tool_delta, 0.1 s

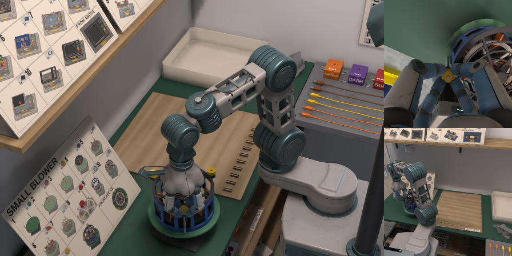R -47 1180 1080, 0 100 0, 65 0 76, 18, tips 0 -18 158, 19 0 157, 0 19 157, -19 0 157. Base. Camera 2218, -1 64 77, 100 2 0

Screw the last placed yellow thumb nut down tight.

R500501500500500501506t500496500i504500500m500504500r496500500 B500500500
